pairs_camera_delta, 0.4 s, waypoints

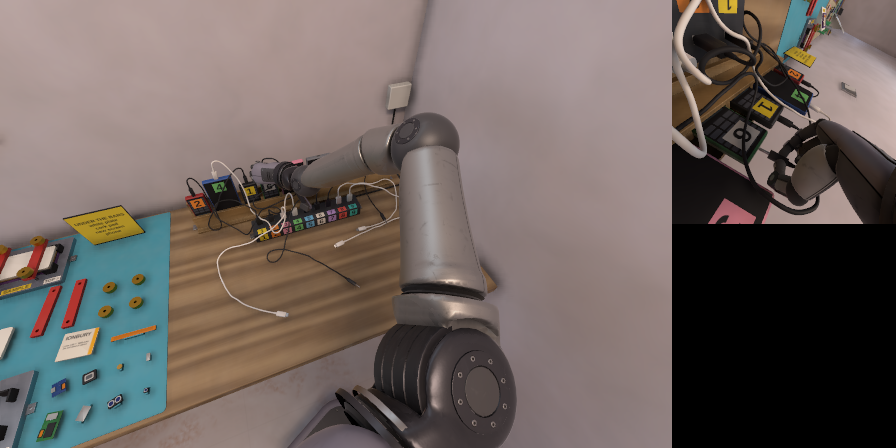R -195 -150 750, -20 -43 88, -98 11 -17, 0, tips 14 30 90, 16 46 92, 5 38 52, -9 37 46. Base. Head -45 51. Camera 1488, 0 -63 -78

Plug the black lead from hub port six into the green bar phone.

position x=+0 y=+2 z=+3 rotation rx=-0.2 ry=+0.1 rz=-0.1 thumb thumb_x=+4 thumb_y=+20 thumb_z=-13 index index_x=+4 index_y=-19 index_z=-15 middle middle_x=+0 middle_y=+0 middle_z=-1 ring ring_x=+0 ring_y=+0 ring_z=+0 | base forward=+0 left=-1 turn_left=+0.1 | head pan=+0.2 tilt=+0.0
